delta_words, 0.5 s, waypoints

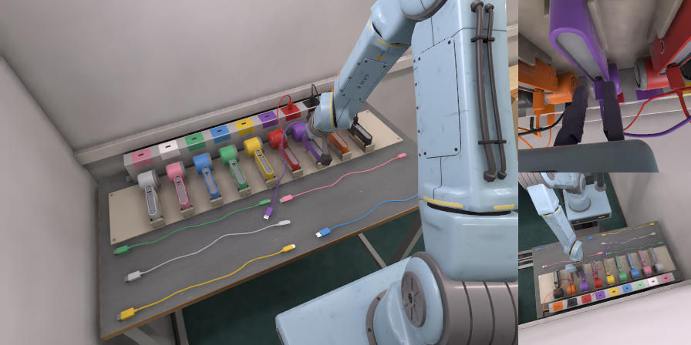R 105 567 657, -21 83 52, -93 0 -37, 21. Base. Camera 640, -6 73 68, 100 8 0

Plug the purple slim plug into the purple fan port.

R left 2 up 29 near 16 tipnear 3 cw 1 B500500500
